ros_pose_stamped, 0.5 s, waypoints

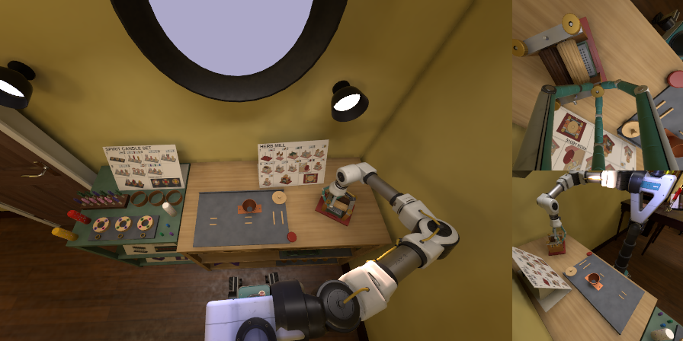R 484 -453 128, 0 0 -100, -11 99 0, 19, tips 0 -16 198, 14 6 199, -13 11 199. Base. Camera 44 -19 1186, 54 -4 -84, -8 -100 -1
pose: {position: {x: 0.4837, y: -0.4527, z: 0.1277}, orientation: {x: -0.053, y: 0.999, z: 0.001, w: 0.002}}
gripper: {position: 0.0194}
thumb: {thumb_x: 0.0000, thumb_y: -0.0158, thumb_z: 0.1980}
index: {index_x: 0.0142, index_y: 0.0056, index_z: 0.1987}
middle: {middle_x: -0.0131, middle_y: 0.0111, middle_z: 0.1990}
base: {forward: 0.0000, left: 0.0000, turn_left: 0.000}

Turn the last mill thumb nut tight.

pose: {position: {x: 0.4844, y: -0.4530, z: 0.1281}, orientation: {x: -0.038, y: 0.999, z: 0.001, w: 0.005}}
gripper: {position: 0.0423}
thumb: {thumb_x: 0.0010, thumb_y: 0.0153, thumb_z: 0.1850}
index: {index_x: -0.0337, index_y: -0.0053, index_z: 0.1747}
middle: {middle_x: 0.0216, middle_y: -0.0257, middle_z: 0.1742}
base: {forward: -0.0001, left: 0.0001, turn_left: 0.000}
